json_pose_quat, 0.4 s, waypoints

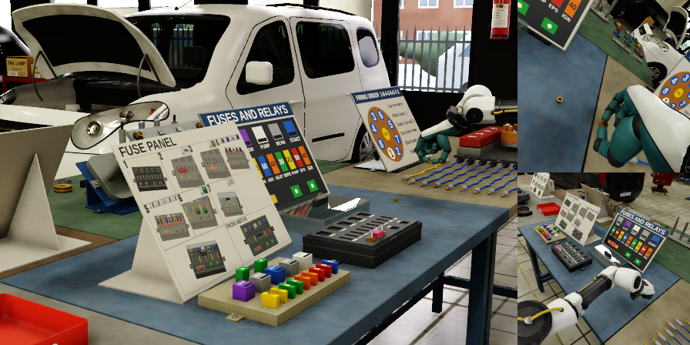R 402 -755 103, 7 -5 -100, 74 -67 9, 3, tips 18 33 107, 18 57 108, 6 45 63, -10 42 56, -22 41 51. Base. Camera 904 1206 457, -1 -98 -19, -100 1 1
{"arm": {"position": [0.402, -0.755, 0.103], "rotation": [0.038, 0.914, 0.404, 0.021], "gripper": 0.003, "thumb": [0.018, 0.033, 0.107], "index": [0.018, 0.057, 0.108], "middle": [0.006, 0.045, 0.063], "ring": [-0.010, 0.042, 0.056], "little": [-0.022, 0.041, 0.051]}, "base": [0.000, 0.000, 0.000]}

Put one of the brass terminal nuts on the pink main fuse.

{"arm": {"position": [0.402, -0.757, 0.104], "gripper": 0.000, "thumb": [0.018, 0.039, 0.104], "index": [0.020, 0.050, 0.105], "ring": [-0.011, 0.042, 0.056], "little": [-0.021, 0.041, 0.051]}}
